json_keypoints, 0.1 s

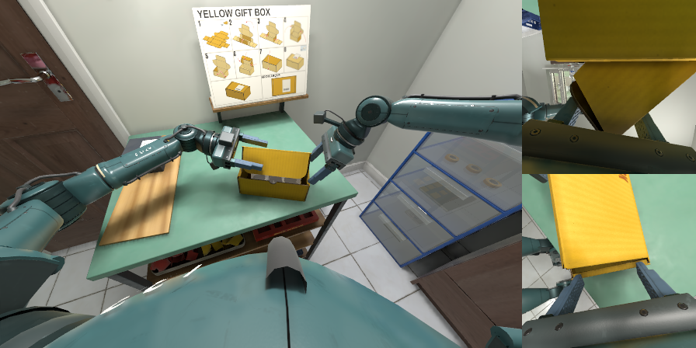R 486 -108 850, 2 44 -90, 100 -5 0, 85. L 475 45 899, -5 -98 -17, 97 -9 23, 71. Base. Head 6 47. Camera 106 8 1217, 68 7 -73, 10 -100 0
{"right": {"points": [483.1, -161.0, 957.2, 433.4, -105.6, 849.3, 538.5, -110.5, 849.7]}, "left": {"points": [481.4, 163.2, 918.4, 519.3, 41.0, 909.1, 431.6, 49.0, 888.0]}, "base": [0.0, 0.0, 0.000], "head": [0.100, 0.822]}

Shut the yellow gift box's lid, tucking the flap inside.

{"right": {"points": [483.0, -158.8, 944.6, 433.2, -105.7, 835.7, 538.1, -110.3, 836.1]}, "left": {"points": [486.9, 163.7, 896.7, 524.0, 41.2, 888.7, 437.6, 50.0, 863.7]}, "base": [0.2, 0.1, 0.000]}
